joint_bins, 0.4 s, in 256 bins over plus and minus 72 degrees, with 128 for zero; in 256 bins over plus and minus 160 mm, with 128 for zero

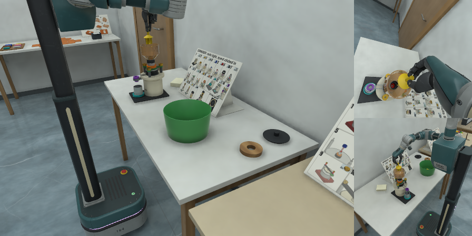R joints 78 18 -80 116 62 -71 37, 410 157 1142, -2 -1 -100, 50 87 -2, 5, tips 16 35 124, 24 56 125, 6 54 125, -11 43 56, -22 42 51. Torso joints 845. Base. Camera -53 -1187 1333, 37 80 -48, 90 -44 -4

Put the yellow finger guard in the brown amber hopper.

126 128 126 128 125 129 128 0 128 128 128 128 128 128 128 128 128 128 128 128 128 128 128 128 128 128 128
